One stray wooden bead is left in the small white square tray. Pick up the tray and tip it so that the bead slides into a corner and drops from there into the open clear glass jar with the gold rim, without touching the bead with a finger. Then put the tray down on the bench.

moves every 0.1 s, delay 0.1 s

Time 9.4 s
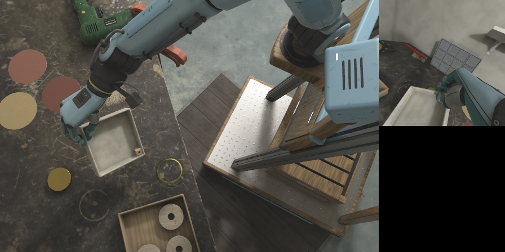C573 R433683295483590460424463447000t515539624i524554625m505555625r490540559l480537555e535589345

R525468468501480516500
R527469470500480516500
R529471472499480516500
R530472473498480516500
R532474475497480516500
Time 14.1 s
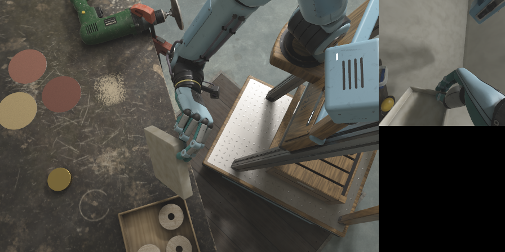C573 R493662283460521411559432457000t515540624i524554625m505554625r490540559l480537555e540585348

R512507506494500509500e484508501
R508504504496500506500e488505503
hold
hold
hold
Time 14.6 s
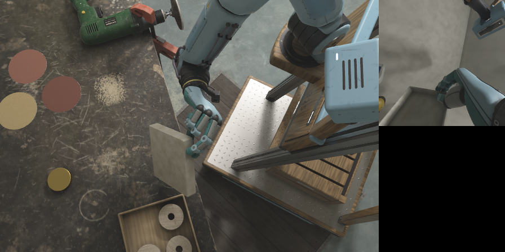C573 R498664286457507410568437463000t515540624i524554625m505554625r490540559l480537555e535588348

hold
hold
R496494498502501497500
R491490495504502493500
R484484492507504488500
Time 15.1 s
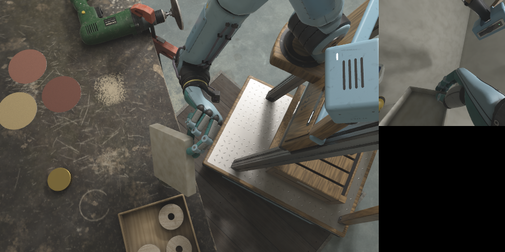C573 R498664286457507410568437463000t515540624i524554625m505554625r490540559l480537555e535588348

R479482490509506485500
R474480489510509482500
R470481489510511480500
R468483490509512479500
R467486492509512479500
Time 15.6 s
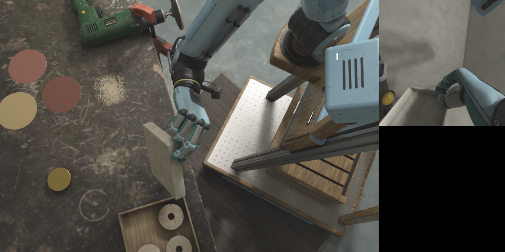C573 R489659282454526415552431450000t515540624i524554625m505554625r490540559l480537555e544582353

R466489494508513479500
R464492496507514479500
R463495498506515478500
R462498500506515478500
R462501502505515478500
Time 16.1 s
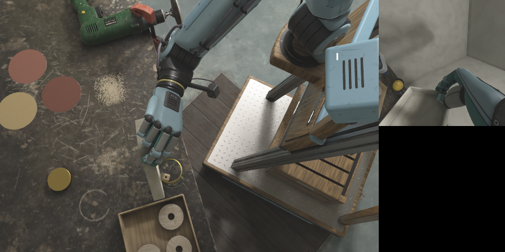C573 R477656280451546426526426438000t515540624i524554625m505554625r490540559l480537555e551579356

R462504504505515479500
R462507507504515479500
R463509509503515479500
R463512512501516479500
R464514514501516479500
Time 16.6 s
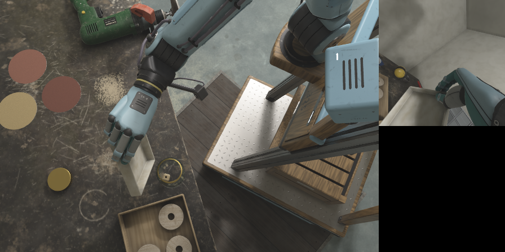C573 R461659282455566440489429431000t515540624i524554625m505554625r490540559l480537555e550580356

R465517516500516479500
R466519519499516479500e485507493
R467521521498516480500e484508492
R469524522498515480500
R470526524497515480500
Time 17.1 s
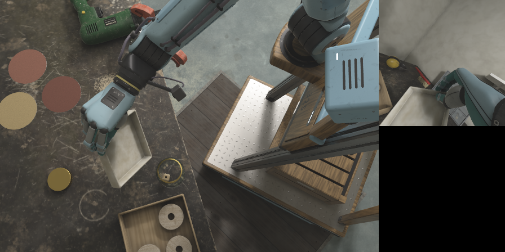C573 R449665287463577447459436435000t515540624i524554625m505554625r490540559l480537555e545582354

R472528526496515479500
R474530527495515479500
R476533528494515479500
R479535528493515480500
R481537528492515480500
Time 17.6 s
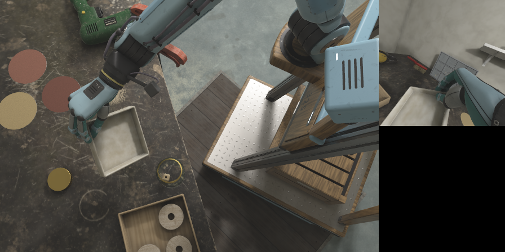C573 R437677298476583450429450450000t515540624i524554625m505554625r490540559l480537555e536586353

R484539528491515480500
R486542528491514480500
R488545528490513480500e468520502
R491546527490513480500
R493548525489512480500
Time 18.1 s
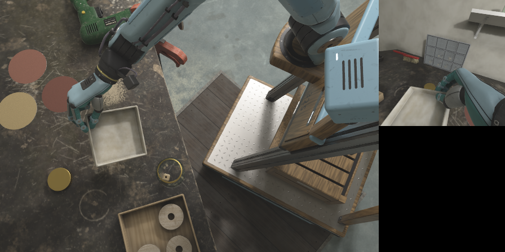C573 R431693308489582444410467470000t515540624i524554625m505554625r490540559l480537555e525592354

R495550524488512481500
R498549520488510482500
R500546517488509484500
R501540513490507486500e471525507
R502534510491505489500e475523505
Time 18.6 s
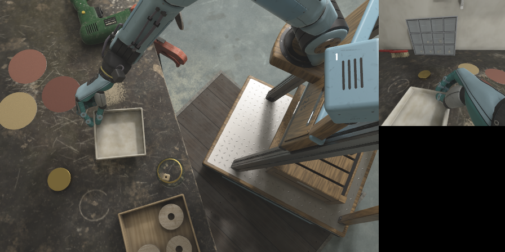C573 R429712316499574433401488488000t515540624i524554625m505554625r490540559l480537555e511602356

R502528507493504491500
R502522505495503494500
R501517503497502496500
R501512501498501498500
R501508501
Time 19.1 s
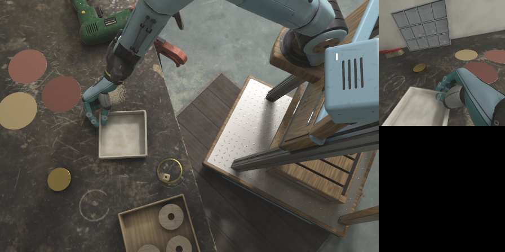C573 R429723319504568426400499494000t515540624i524554625m505554625r490540559l480537555e504609358

R501505500
R501502500500500499500
hold
R501499500
hold
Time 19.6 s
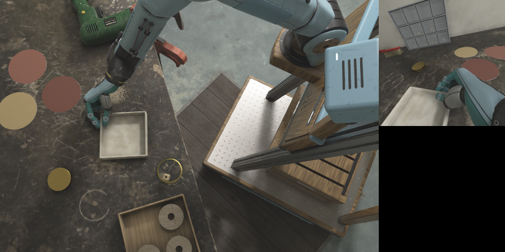C573 R429725319505567426400501494000t515540624i524554625m505554625r490540559l480537555e502611358

hold
Rt501510497i499495498m500495498l500499500
R501498500t501500500i500499500m500499500l500500501
Rt500499500i500501500m500501500l500501500
R501497500l500501500
R501493501t500500499i500501500m500501500
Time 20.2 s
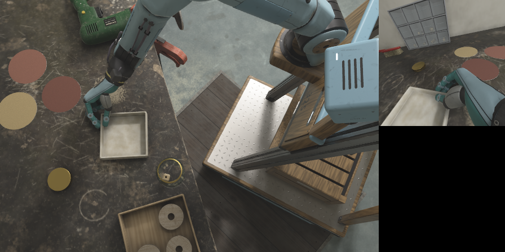C573 R429725319505567426400501494003t515537625i524555626m505556626r490540559l480538555e502611358

R501488502i500502500m500501500
R501478504t500496500i500505500m500505500r500500501
R501469506t500491500i500509500m500509499r500500503l500500502
R500457511t500488501i500511500m500511500r500500504
R500450517t500488500i500512500m501511500r500500504e528471512
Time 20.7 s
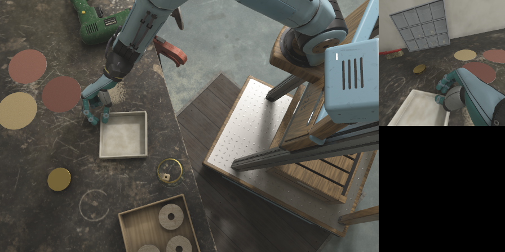C573 R429719320505567426400501494015t515532624i524562625m505562625r490540561l479538556e505607360

R500445523t500489500i500511500m501511500r500501503l500500501
R500445527t500489500i500511500m501511500r500500502
R500451528t500490500i500509500m500510500r500500502l500501501
R500459526m500506500
R500470521t500497500l500501501
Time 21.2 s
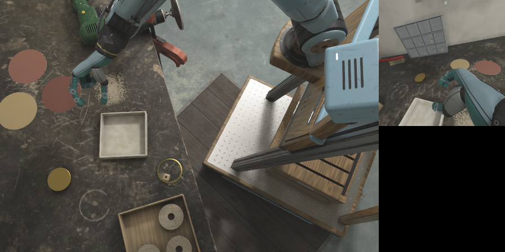C573 R429699329505567426400501494048t515515624i524578625m506579625r491540565l479538558e515597365

R500478516l500500501
Rl500500501
hold
R501496501
hold
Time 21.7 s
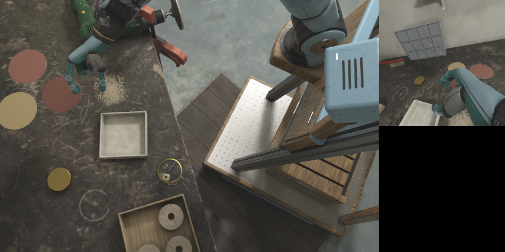C573 R428693334505567426400501494051t515513624i524580625m506580625r491540566l478539559e520593368

R501498500
hold
hold
hold
hold
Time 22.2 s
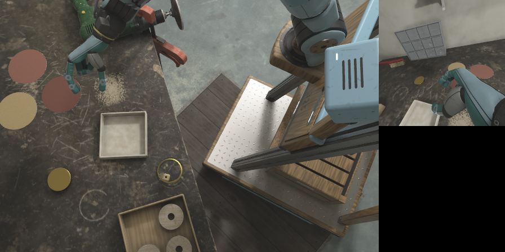C573 R428693334505567426400501494051t515513624i524580625m506580625r491540566l478539559e520593369

hold
hold
hold
hold
hold
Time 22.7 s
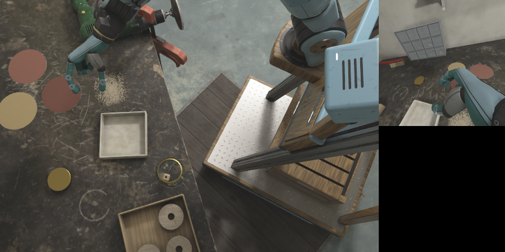C573 R428693334505567426400501494051t515513624i524580625m506580625r491540566l478539559e520593369

done
